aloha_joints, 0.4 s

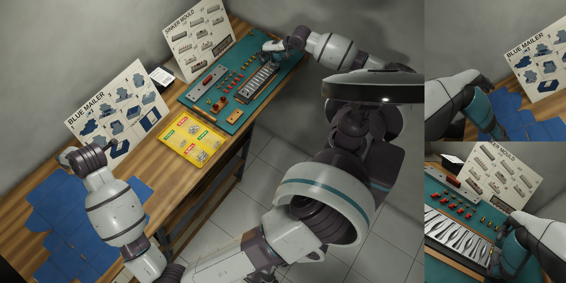R joints -21 58 25 106 55 -54 10, 482 -640 66, 1 0 -100, 99 -12 1, 17, tips 24 32 133, 25 84 135, 9 54 83. L joints 46 43 -17 102 41 -89 21, 728 371 265, 0 0 -100, -100 0 0, 119, tips 21 13 152, 30 -130 154, 6 -130 154. Torso joints 568. Base. Camera 91 633 1342, 26 -47 -84, -86 -52 3
[0.799, 0.743, -0.304, 1.779, 0.714, -1.555, 0.364, 1.00, 0.021, 0.013, 0.152, 0.030, -0.130, 0.154, 0.006, -0.130, 0.154, -0.370, 1.020, 0.435, 1.855, 0.968, -0.950, 0.182, 0.14, 0.024, 0.032, 0.133, 0.025, 0.084, 0.135, 0.009, 0.054, 0.083, 0.568, 0.000, 0.000, 0.000]

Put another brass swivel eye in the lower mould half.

[0.800, 0.743, -0.304, 1.779, 0.714, -1.555, 0.364, 1.00, 0.021, 0.013, 0.152, 0.030, -0.130, 0.154, 0.006, -0.130, 0.154, -0.162, 1.124, 0.252, 1.704, 1.040, -0.928, 0.166, 0.13, 0.024, 0.032, 0.133, 0.026, 0.084, 0.136, 0.009, 0.054, 0.092, 0.567, 0.000, 0.000, 0.000]
